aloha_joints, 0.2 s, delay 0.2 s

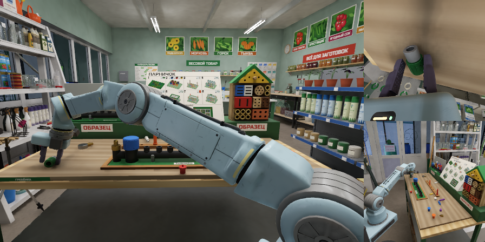R joints -5 65 16 37 -27 78 -156, 792 163 31, 18 21 -96, -54 -80 -27, 36. Torso joints 449. Base. Camera 42 324 288, 67 -72 -18, -73 -69 0
[-0.095, 1.133, 0.281, 0.646, -0.478, 1.363, -2.714, 0.50, 0.449, 0.000, 0.000, 0.000]

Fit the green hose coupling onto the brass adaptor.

[-0.097, 1.137, 0.280, 0.634, -0.480, 1.370, -2.718, 0.23, 0.449, 0.000, 0.000, 0.000]
